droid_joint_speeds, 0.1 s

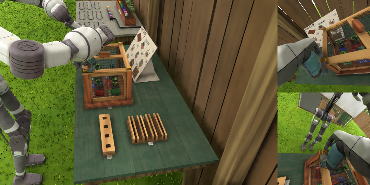R joints 82 46 -86 97 115 -92 -102, 539 -175 250, -1 1 -100, -88 47 1, 9, tips 24 36 132, 26 78 135, 9 54 89. L joints 63 54 -72 132 31 -95 89, 537 176 251, 0 -1 -100, -95 -31 0, 10, tips 24 -36 132, 26 -78 134, 9 -54 89. Torso joints 565. Base. Camera 576 -1374 939, 18 80 -58, 98 -20 3

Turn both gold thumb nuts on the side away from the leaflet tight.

[0.00, 0.13, -0.01, 0.07, 0.06, 0.34, 0.41, 1.00, 0.000, 0.000, 0.000, 0.000, 0.000, 0.000, 0.000, -0.003, -0.010, 0.01, 0.18, -0.01, 0.02, 0.07, 0.49, -0.49, 1.00, 0.000, 0.000, 0.000, 0.000, 0.000, 0.000, 0.000, 0.003, -0.012, 0.000, 0.000, 0.000, 0.00]
